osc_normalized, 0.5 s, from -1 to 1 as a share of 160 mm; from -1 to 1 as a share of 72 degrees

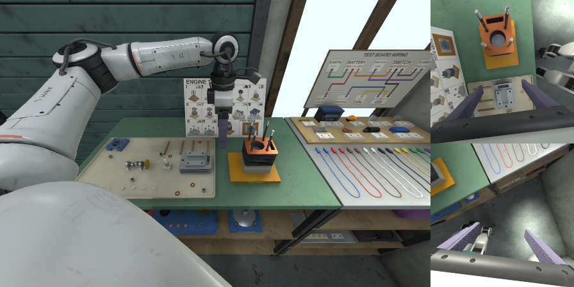R 405 -302 298, 0 0 -100, 0 -100 0, 128. L 489 255 188, 1 0 -100, -83 -56 0, 110. Base. Head 34 42. Camera 140 47 505, 62 42 -67, 56 -83 0

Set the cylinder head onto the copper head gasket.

[0.000, 0.000, 0.000, 0.000, 0.000, 0.000, -1.00, -0.309, 0.487, -0.341, 0.000, 0.000, 0.000, -0.71, 0.000, 0.000, 0.000, 0.000, 0.000]
